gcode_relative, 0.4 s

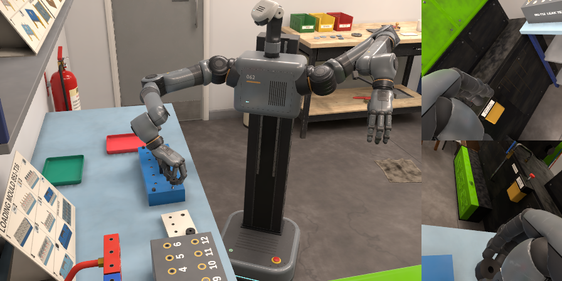R 593 -234 122, 1 0 -100, 11 99 0, 24, tips 16 26 123, 25 66 125, 6 66 124, -14 43 56. L 424 404 330, -1 0 -100, -100 -7 1, 96, tips 17 13 122, 29 -106 123, 6 -107 125, -18 -107 121. Base. Camera 1756 254 928, -85 -26 -46, -29 96 1

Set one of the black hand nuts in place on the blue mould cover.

T1 G91 G1 X-18.8 Y-11.2 Z-4.7 A-0.3 B0.5 C16.0 S9.3
